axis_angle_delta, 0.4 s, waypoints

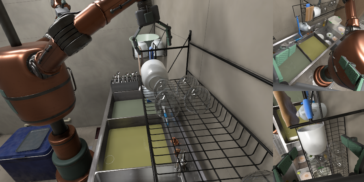R 399 -667 883, 13 -12 -98, 73 -66 18, 138. L 366 72 1001, -10 -77 -63, -98 17 -5, 138. Camera -169 -1090 1051, 61 63 -48, 67 -73 -9

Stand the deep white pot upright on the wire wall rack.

right position: -1.1 -1.7 -3.0; rotation: 0.26 0.73 -0.64 4.2
left position: 0.0 0.0 0.0
